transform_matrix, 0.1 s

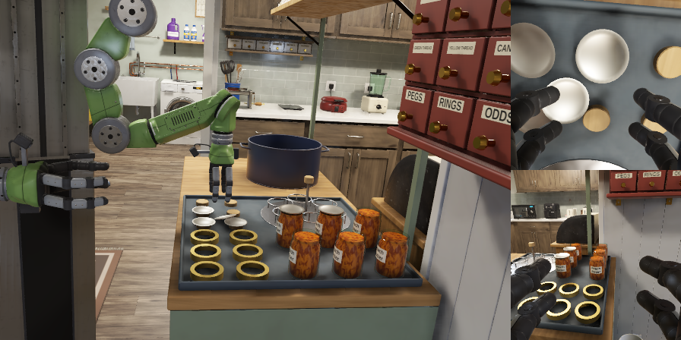R 433 44 233, 31 95 -1, 95 -31 1, 81, tips 18 -49 147, 18 48 147, -18 48 147, -18 -48 147. L 181 448 80, 0 0 -100, -92 40 -1, 67, tips 19 42 147, 18 -41 147, -18 -41 147, -18 41 147. Base. Camera 1206 -161 485, -78 56 -27, 56 82 7
right matrix: -0.008 0.950 0.313 0.433 0.010 -0.313 0.950 0.044 1.000 0.011 -0.007 0.233; gripper: 0.081; thumb: 0.018 -0.049 0.147; index: 0.018 0.048 0.147; middle: -0.018 0.048 0.147; ring: -0.018 -0.048 0.147
left matrix: -0.396 -0.918 0.004 0.181 -0.918 0.396 -0.002 0.448 0.001 -0.005 -1.000 0.080; gripper: 0.067; thumb: 0.019 0.042 0.147; index: 0.018 -0.041 0.147; middle: -0.018 -0.041 0.147; ring: -0.018 0.041 0.147
base: 0.000 0.000 0.000

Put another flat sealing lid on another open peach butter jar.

right matrix: -0.009 0.950 0.313 0.432 0.008 -0.313 0.950 0.041 1.000 0.011 -0.005 0.233
left matrix: -0.396 -0.918 0.004 0.180 -0.918 0.396 -0.001 0.446 -0.001 -0.004 -1.000 0.081; index: 0.018 -0.042 0.147
base: 0.013 -0.029 -0.008
